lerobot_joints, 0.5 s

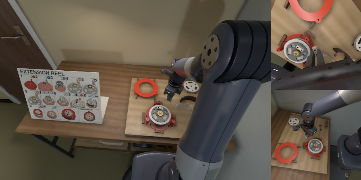R joints 0 29 101 0 50 -56, 450 -2 916, 0 0 -100, 83 -55 1, 11. Torso joints 491. Base. Camera 17 159 1511, 62 5 -78, 7 -100 0
{"j1.pos": 0.2, "j2.pos": 29.2, "j3.pos": 101.0, "j4.pos": -0.3, "j5.pos": 49.5, "j6.pos": -56.5, "grip.pos": 10, "t1.pos": 491.4, "forward.pos": 0.0, "left.pos": 0.0, "turn_left.pos": 0.0}

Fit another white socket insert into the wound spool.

{"j1.pos": -12.0, "j2.pos": 20.8, "j3.pos": 114.7, "j4.pos": -0.2, "j5.pos": 44.5, "j6.pos": -20.6, "grip.pos": 0, "t1.pos": 491.4, "forward.pos": -0.1, "left.pos": 0.0, "turn_left.pos": 0.0}
